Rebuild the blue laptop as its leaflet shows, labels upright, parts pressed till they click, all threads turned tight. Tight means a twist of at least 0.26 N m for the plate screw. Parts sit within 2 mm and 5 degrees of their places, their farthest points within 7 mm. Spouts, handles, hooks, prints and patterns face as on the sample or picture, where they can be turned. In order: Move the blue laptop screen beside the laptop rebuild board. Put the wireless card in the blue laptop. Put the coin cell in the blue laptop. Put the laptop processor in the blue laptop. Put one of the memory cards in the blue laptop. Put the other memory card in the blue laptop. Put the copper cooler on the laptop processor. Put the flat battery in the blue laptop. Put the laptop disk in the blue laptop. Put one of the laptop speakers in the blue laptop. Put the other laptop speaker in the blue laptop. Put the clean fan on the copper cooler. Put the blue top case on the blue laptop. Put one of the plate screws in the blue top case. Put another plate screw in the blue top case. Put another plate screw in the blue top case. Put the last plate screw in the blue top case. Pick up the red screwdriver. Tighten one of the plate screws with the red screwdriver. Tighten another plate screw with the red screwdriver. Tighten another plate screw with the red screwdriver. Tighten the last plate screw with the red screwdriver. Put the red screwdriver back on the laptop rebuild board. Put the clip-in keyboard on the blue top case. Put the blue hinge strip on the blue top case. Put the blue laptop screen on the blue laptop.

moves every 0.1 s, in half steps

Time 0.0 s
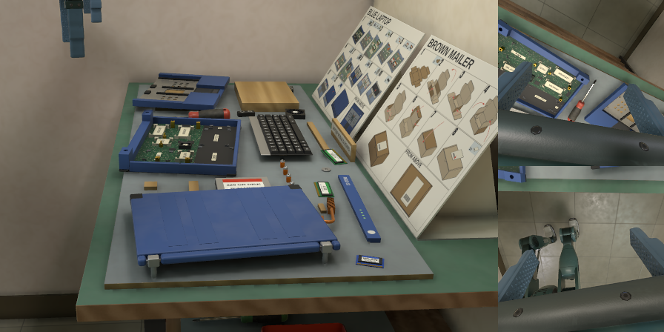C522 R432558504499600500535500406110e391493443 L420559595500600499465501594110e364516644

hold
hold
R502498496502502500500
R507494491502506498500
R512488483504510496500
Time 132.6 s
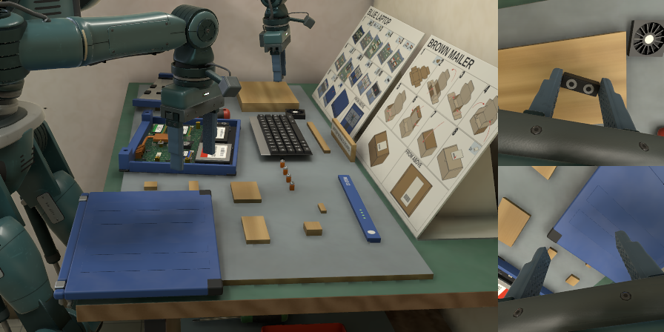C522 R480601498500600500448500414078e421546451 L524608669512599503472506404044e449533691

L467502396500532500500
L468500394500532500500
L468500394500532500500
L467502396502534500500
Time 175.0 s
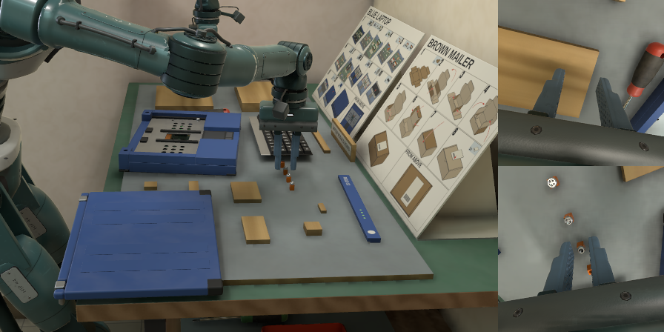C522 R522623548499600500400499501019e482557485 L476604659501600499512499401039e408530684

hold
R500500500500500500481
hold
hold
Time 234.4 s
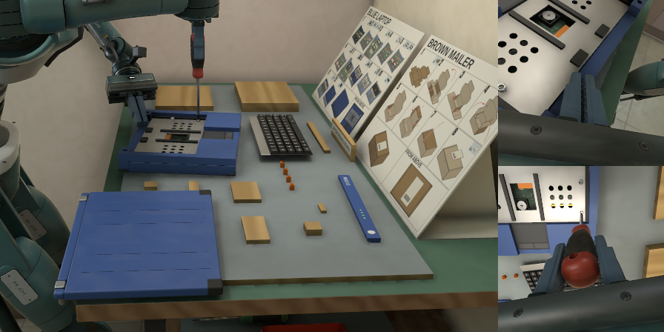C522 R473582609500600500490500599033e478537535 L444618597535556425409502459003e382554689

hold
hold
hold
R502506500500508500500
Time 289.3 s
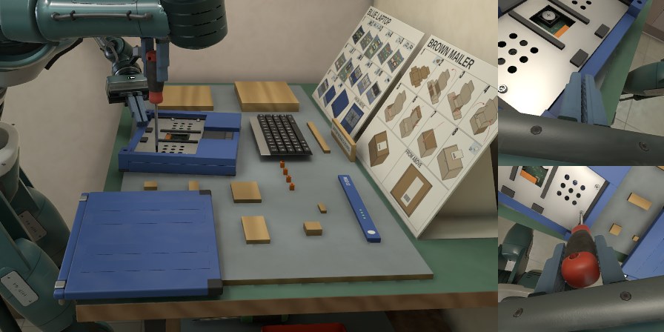C522 R458581552500600501569501427033e483538481 L444618597535556425409502459003e381555690

R500500500500500500500
R500502500
R500508500
R500514500500508500500
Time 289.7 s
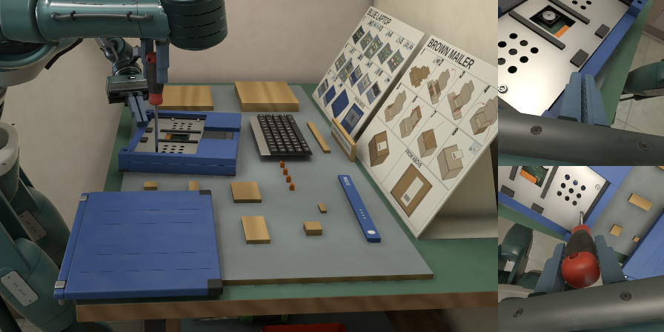C522 R458582552500600500568500427033e483538481 L444618597535556425409502459003e382555690

R500510498500548500500
R500508500500592500500
R500508500500616502500
R500508500500620502500e498486498
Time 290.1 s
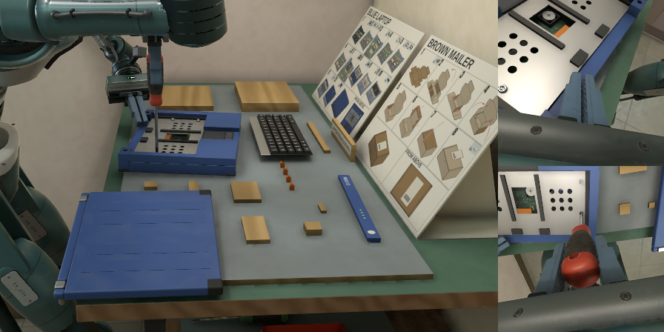C522 R458582551501600500509500400033e483537481 L444618597535556425409502459003e382555690

R500508500500620500500
R500508500500622500500
R500508500500622500500
R502508500500620502500e496484500
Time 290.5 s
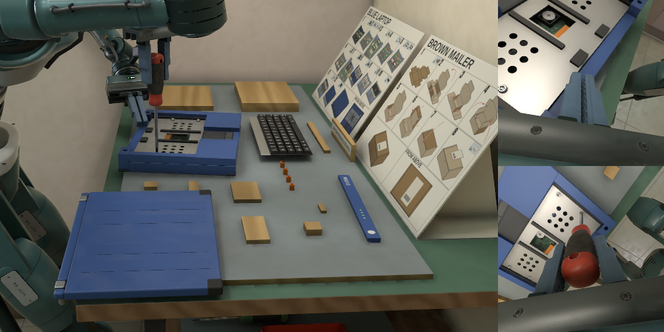C522 R458582551501600499429500430033e482534481 L444618597535556425409502459003e382555690

R502506500500622502500
R500506500500622500500
R500506500500620500500
R500506500500620500500
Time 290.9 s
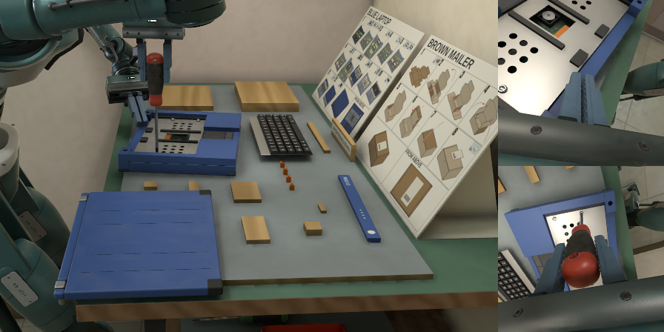C522 R458582551499600499401500510033e482530481 L444618597535556425409502459003e381555690

R500506500500622500500
R500506500500622500500e496484498
R500506500500622500500
R500506500500620500500
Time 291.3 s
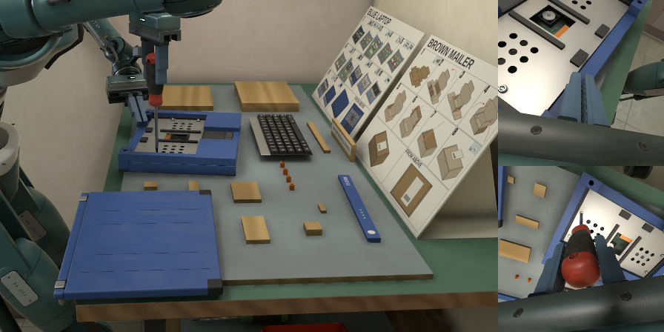C522 R457582551499600499445500583033e481527480 L444618597535556425409502459003e382555690

R500506500500620500500e494480497
R502506500500622500500
R502506502500622500500
R502506502500622500500
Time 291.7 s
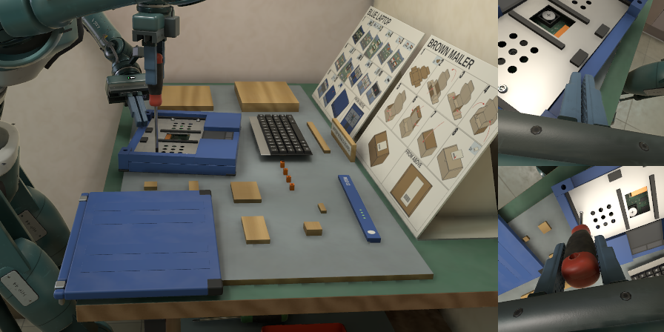C522 R457582551499600500529501596033e480523479 L444618597535556425409502459003e382555690

R502506500500622500500e492480499
R502504500500612500500
R500498500500568500500
R500492500500512500500
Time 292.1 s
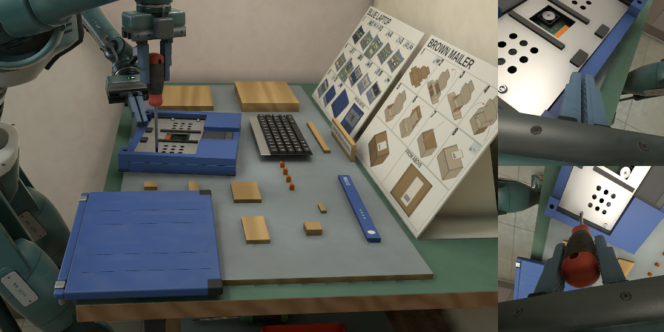C522 R457582551499600500580501561033e478519479 L444618597535556425409502459003e381555690

R502490500500452500500
R502494500500406502500
R502500500500386500500e506516503
R500500500500382500500
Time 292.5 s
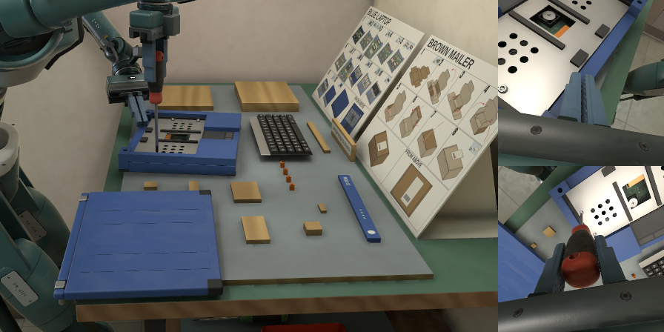C522 R458581551498600500524501597033e479522479 L445618597535556425409502459003e381555690

R500500500500382500500
R502500502500382500500
R502500502500382500500
R500500500500382500500e504514502
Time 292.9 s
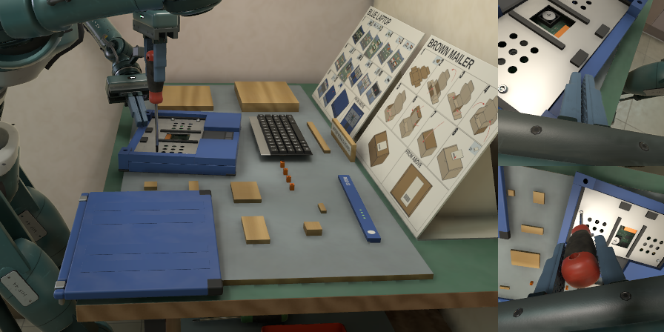C522 R458581551499600499441500581033e481526480 L444618597535556425409502459003e382555690

R500500500500380500500
R502500500500382500500
R502500500500382500500
R500500500500382502500
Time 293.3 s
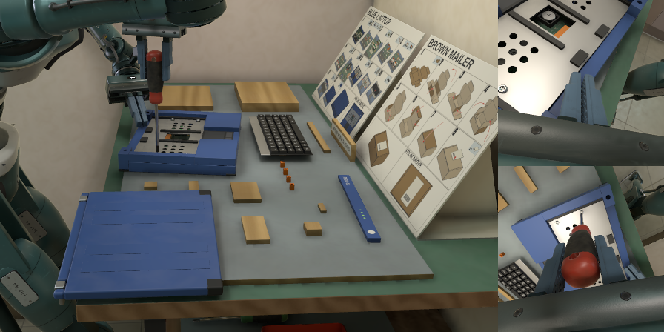C522 R458581551500600499400500507033e482530481 L444618597535556425409502459003e381555690

R500500500500380502500e502512502
R502500502500380500500
R502500502500382500500
R500500500500382500500
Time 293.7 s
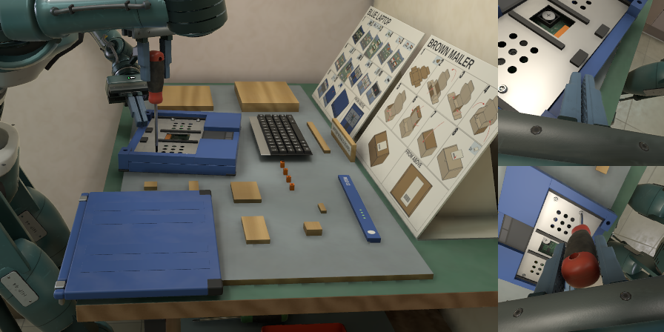C522 R458581551500600499431500428033e482534481 L444618597535556425409502459003e381555690

R500500500500382500500
R502500500500380500500e502516500
R502500502500380502500
R502500502500382500500
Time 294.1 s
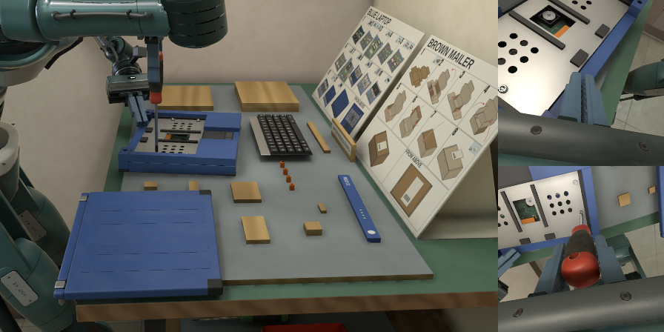C522 R458581551500600500512500401033e483538482 L444618597535556425409502459003e382555690

R500500500500382500500e500510502
R500498500500390500500
R500498500500430500500
R500500502500474500500
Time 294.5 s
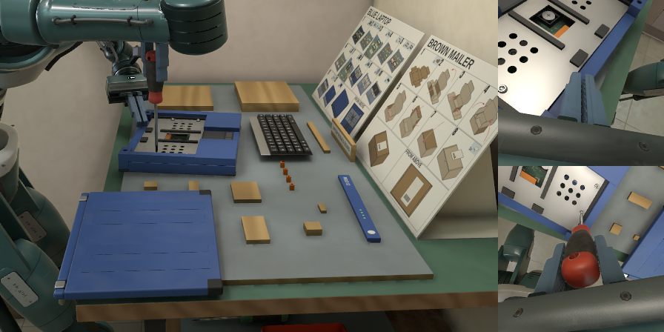C522 R458581551500600501568501427033e483540482 L444618597535556425409502459003e381556690

hold
hold
R502508500
R502514498500508500500
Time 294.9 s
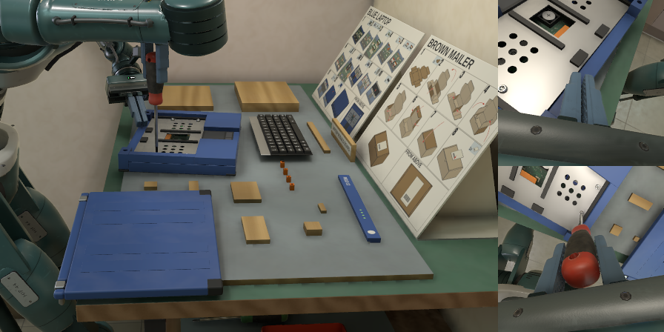C522 R458582552500600501568501427033e483541482 L444618597535556425409502459003e381556690

R502512498500548500500
R502506500500592500500
R502506500498614500500
R502506500498620500500
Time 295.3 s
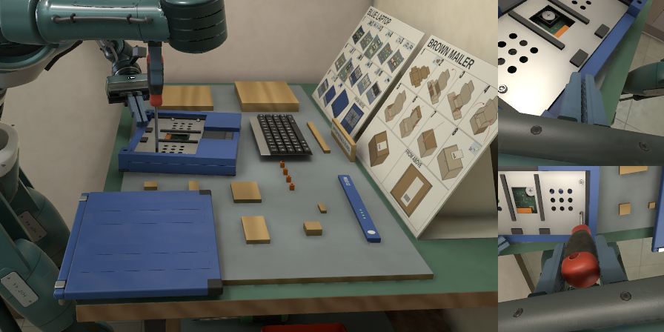C522 R458582552500600500509500400033e483540482 L444618597535556425409502459003e381556690

R500506500498622500500e500482500
R500506500500622500500
R500506500500622500500
R502506500500620500500
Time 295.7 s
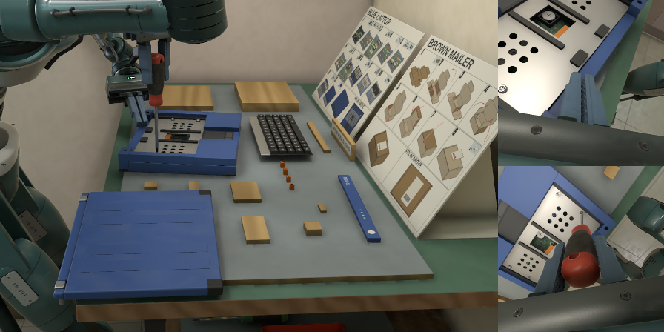C522 R458582551500600499429500430033e483536482 L444618597535556425409502459003e382555690

R502506500500620500500
R502506500500622500500e498486496
R502506500500622500500
R502506500498622500500
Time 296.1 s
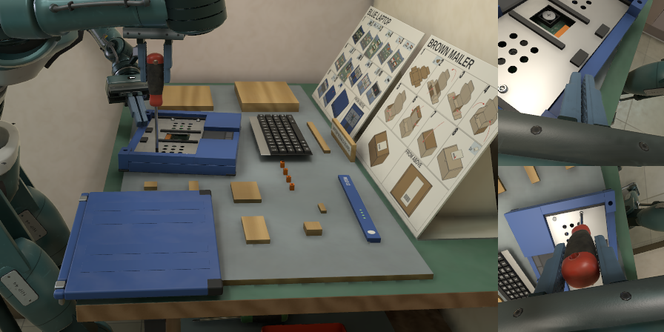C522 R458582551499600499401499510033e482533481 L444618597535556425409502459003e382555689

R502506500498622500500e496482498
R500506500498620500500
R500506500500622498500
R500506500500622500500
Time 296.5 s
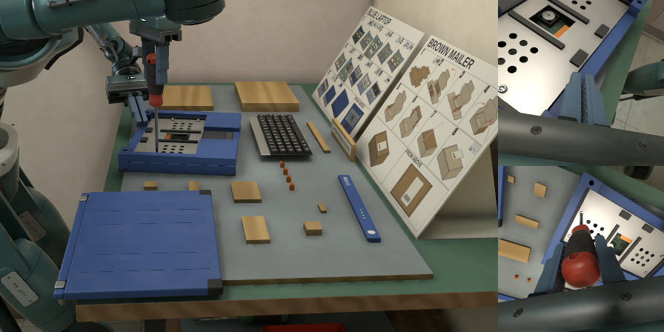C522 R458582551499600499445500584033e481530481 L444618597535556425409502459003e381555690

R502506500500622500500
R502506500498620500500e496482498
R502506500498620500500
R502506500500622500500
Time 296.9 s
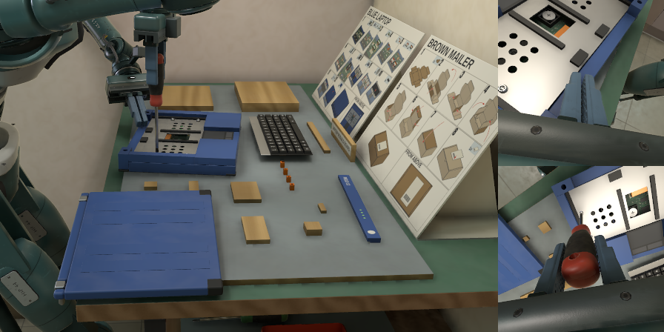C522 R458582551498600500529501596033e481526480 L444618597535556425409502459003e382555690

R500506500500622500500
R500504500500612500500e492478497
R500498500498568500500
R502492500500514500500
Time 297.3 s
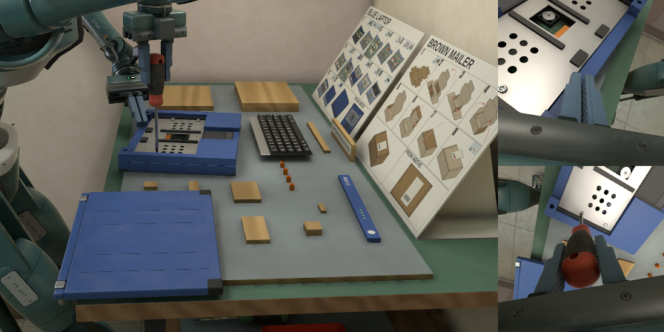C522 R458582551498600500579501561033e479522479 L444618597535556425409502459003e382555690

R502490500500452500500
R502494500500406500500
R500500500500386500500
R500500502500384500500
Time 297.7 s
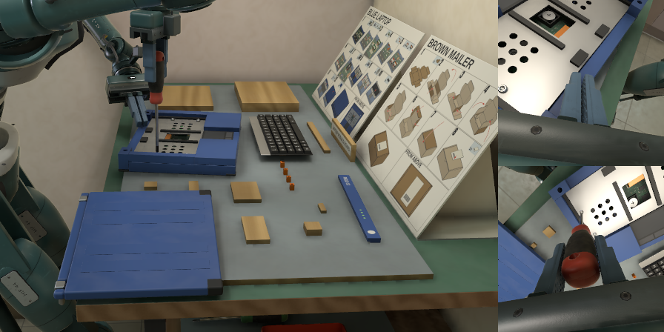C522 R458581551498600500524501597033e480525479 L444618597535556425409502459003e382555690

R500500500500382500500
R502500500500380500500e504512504
R502500500500380500500
R500500502500382500500
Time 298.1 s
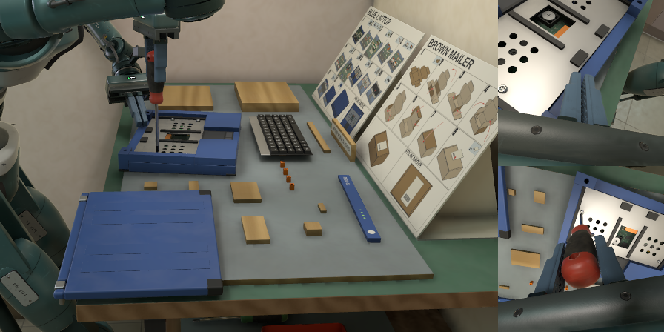C522 R458581551499600498441501581033e481528480 L444618597535556425409502459003e382555690

R500500502500382502500
R500500500500380502500
R502500500500382500500
R500500500500382500500e504514502
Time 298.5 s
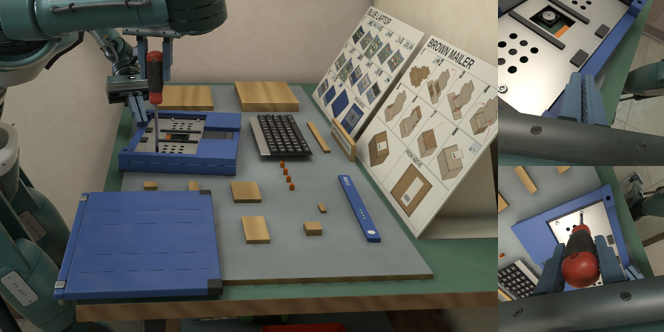C522 R458581551500600498400500507033e482533482 L444618597535556425409502459003e382555690

R500500500500382500500
R500500500500382502500
R502500500500380502500
R502500502500382500500e502514500
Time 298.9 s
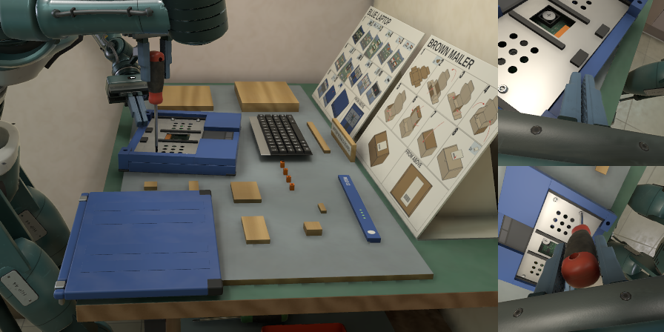C522 R458581551500600499431499427033e483537482 L444618597535556425409502459003e382555690

R502500500500382500500
R500498500500380502500
R500500500500380502500e500510498
R502500502500382500500e500502498
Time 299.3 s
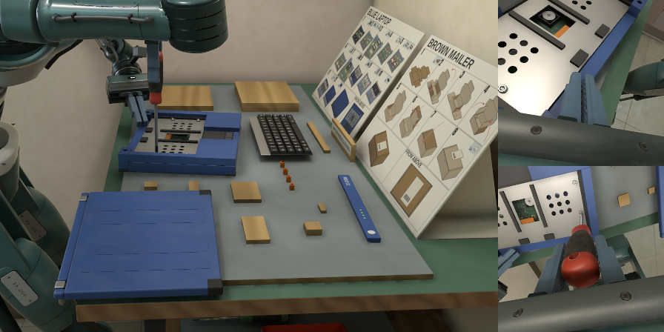C522 R458581551500600500511500401033e483539482 L444618597535556425409502459003e382555690

R502500500500382500500e496486496
R500500500500388500500
R500498500500430500500
R502498502500474500500
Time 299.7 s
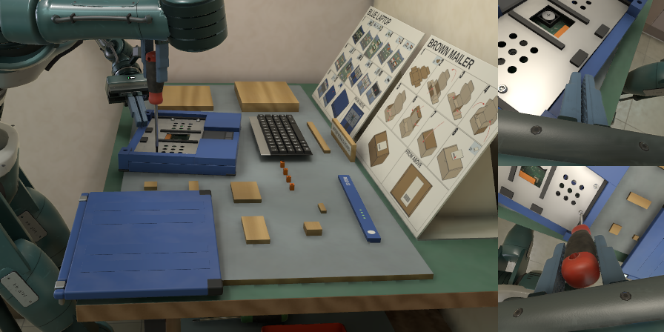C522 R458581551500600501568500427033e483539481 L444618597535556425409502459003e381556690

R502500502
hold
hold
R500508502
R498514502500508502500
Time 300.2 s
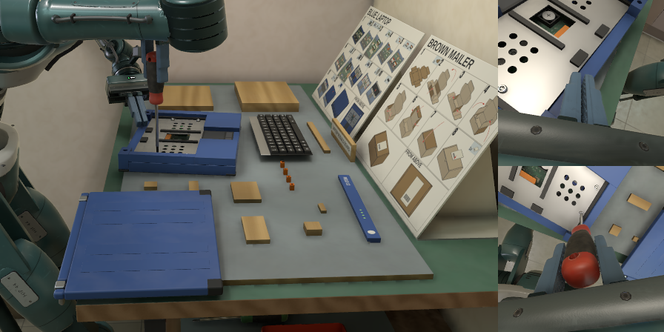C522 R458581551500600501569500427033e483539481 L444618597535556425409502459003e381556690

R498512502500548502500
R500508500500592500500
R500508500500614500500e498482500
R500508500500620502500
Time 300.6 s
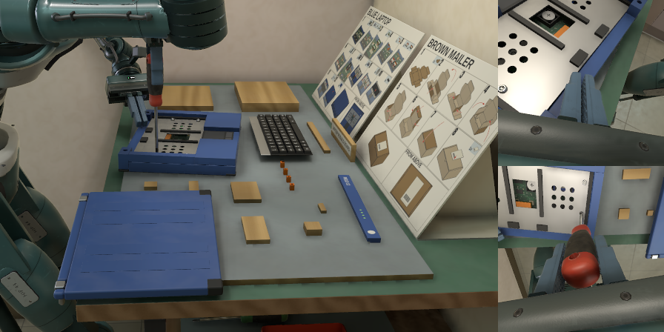C522 R458582552501600500520500402033e483537482 L444618597535556425409502459003e381555690

R500508500500620502500
R500508500500620502500
R500508500500622502500
R500508500500622502500
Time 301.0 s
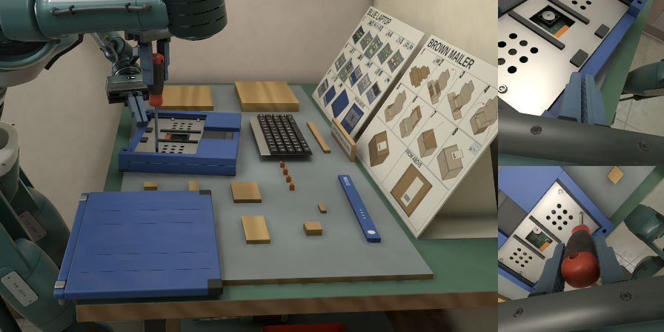C522 R458582552500600499437500422033e483535482 L444618597535556425409502459003e382555690

R500508500500622502500e496482496
R500508500500620502500
R500508500500622500500
R500508500500622500500
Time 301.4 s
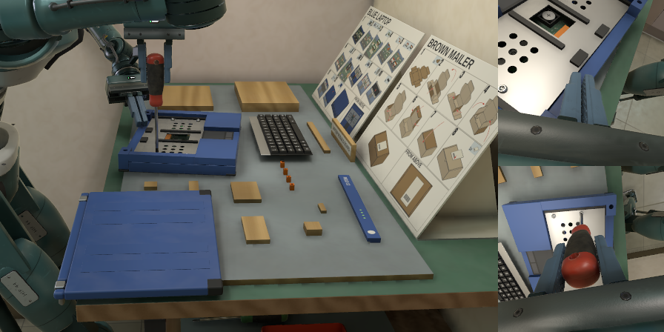C522 R458582551500600498400500499033e482531481 L444618597535556425409502459003e382555690

R500508500500620502500
R500508500500620502500
R500508500500622500500e495480493
R500508500500622500500
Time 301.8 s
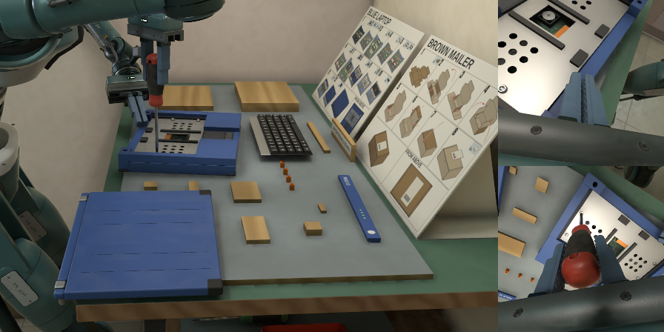C522 R458582551499600499436500577033e481527480 L444618597535556425409502459003e382555690

R500508500500622500500
R500508500500622502500
R500508500500622502500
R500508500500622500500
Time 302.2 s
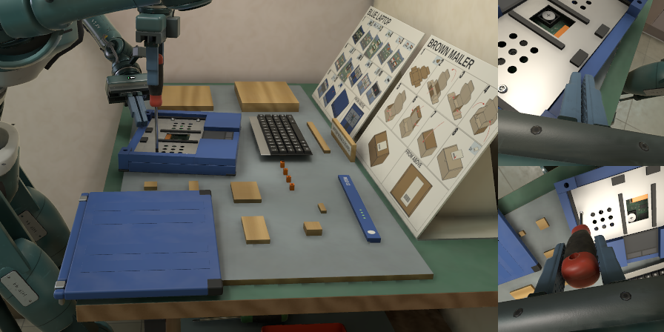C522 R458582551498600500519501598033e480524479 L444618597535556425409502459003e382555690

R500508500500620500500e494482497
R500506500500612502500e492478497
R500500500500568502500
R500494500500514500500
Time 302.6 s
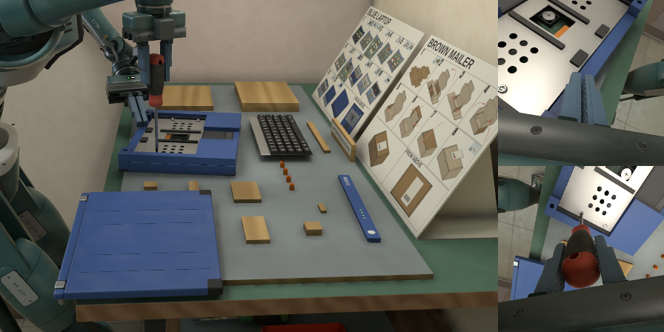C522 R457582551499600501579501561033e479520479 L444618597535556425409502459003e382555690

R500492500500454500500
R502494500500410502500
R502498500500392502500
R502500500500388500500
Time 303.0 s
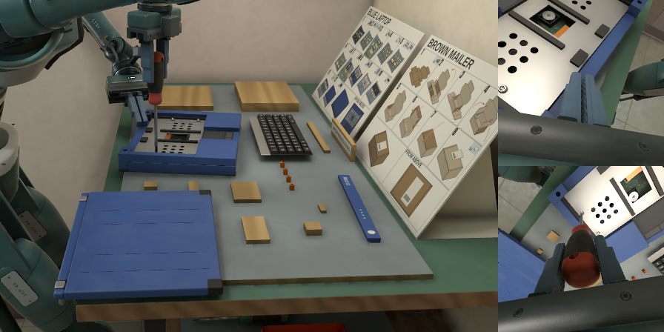C522 R457581551497600500546501589033e479523479 L444618597535556425409502459003e382555690

R502500502500386498500
R502500502502386500500e504512504
R502500500500388500500
R500500500500394500500
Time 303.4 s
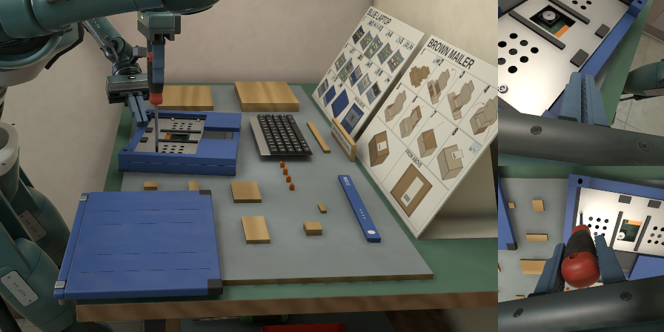C522 R458581551498600499456500590033e481526480 L444618597535556425409502459003e382555690

R500500500500432500500
hold
hold
R500500502500500500500
